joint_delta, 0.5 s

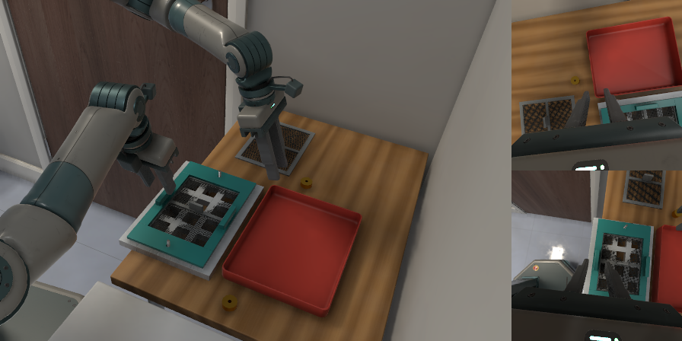R joints 49 -2 -86 96 -135 79 11, 415 240 836, 5 35 -94, 99 -13 0, 39. L joints 35 49 -46 100 48 -76 29, 632 361 842, 31 -4 -95, -14 -99 0, 35. Torso joints 810. Base. Camera 761 -406 1515, -17 73 -66, 96 27 6

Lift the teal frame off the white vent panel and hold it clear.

R494495495481495487492497 L499500501499500501500500 B500500500
